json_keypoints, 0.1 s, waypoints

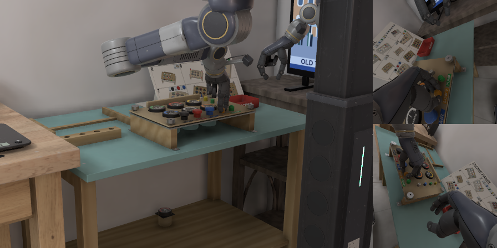R 377 -270 173, 0 0 -100, 77 64 0, 25, tips 15 27 124, 24 67 125, 6 66 125, -10 40 66, -21 39 59. L 385 -55 91, 0 0 -100, -64 77 0, 11, tips 15 -32 124, 24 -58 125, 6 -59 125, -10 -40 60, -21 -40 54. Base. Camera -841 1024 500, 76 -58 -27, -61 -80 1
{"right": {"points": [376.9, -270.5, 293.1, 359.5, -284.5, 173.1, 393.9, -256.0, 173.1], "thumb": [15.3, 27.1, 124.4], "index": [23.8, 67.1, 125.3], "middle": [6.2, 66.3, 125.2], "ring": [-9.9, 40.2, 65.9], "little": [-21.4, 39.3, 59.5]}, "left": {"points": [385.5, -55.9, 211.3, 375.5, -43.2, 91.4, 395.5, -67.3, 91.3], "thumb": [15.0, -32.2, 123.9], "index": [23.5, -58.4, 124.7], "middle": [5.7, -58.8, 124.7], "ring": [-9.9, -40.0, 59.7], "little": [-21.1, -40.0, 54.1]}, "base": [0.0, 0.0, 0.000]}

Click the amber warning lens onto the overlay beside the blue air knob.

{"right": {"points": [377.4, -271.0, 292.4, 359.5, -285.2, 172.5, 393.9, -256.7, 172.3], "thumb": [15.4, 27.9, 124.4], "index": [23.6, 67.7, 125.1], "middle": [6.2, 66.4, 125.2], "ring": [-10.0, 41.1, 65.2], "little": [-20.9, 38.3, 58.4]}, "left": {"points": [385.2, -55.6, 213.3, 379.1, -47.6, 93.3, 391.9, -63.0, 93.3], "thumb": [15.4, -37.0, 122.8], "index": [22.9, -55.3, 123.6], "middle": [5.6, -56.0, 123.4], "ring": [-10.0, -40.0, 59.3], "little": [-20.9, -40.1, 53.6]}, "base": [-0.4, -0.1, 0.000]}
